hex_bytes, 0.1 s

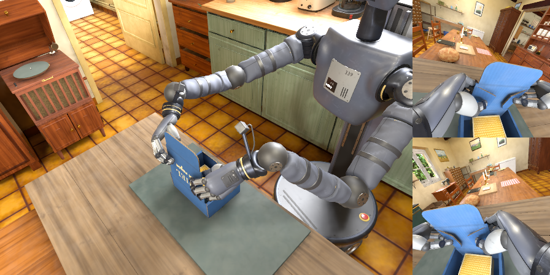R -148 594 565, 43 58 -69, -83 -4 -55, 8, tips 16 39 123, 21 62 125, 4 62 125, -13 66 121, -28 59 109. L -79 603 488, -63 58 51, 65 4 76, 8, tips 15 -39 123, 21 -62 125, 4 -62 125, -13 -64 121, -28 -60 109. Base. Camera 766, -6 68 73, 100 9 0

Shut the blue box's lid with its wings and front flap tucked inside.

8017F97F9800800800FFF800800800800800800800800800800800800800800800800800800800800800FFF800800800800800800800800800800800800800800800800800800
